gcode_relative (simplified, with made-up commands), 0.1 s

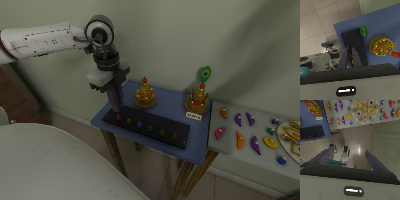R 404 -175 362, 0 0 -100, 0 -100 0, 128. L 340 364 78, 1 0 -100, 99 16 1, 17. Base. Head 38 43. Camera 135 52 437, 58 46 -68, 62 -78 0

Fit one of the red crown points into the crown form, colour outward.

T2 G91 G1 X-1.8 Y-0.1 Z-5.0 A0.1 B-0.2 C1.3 S16.5
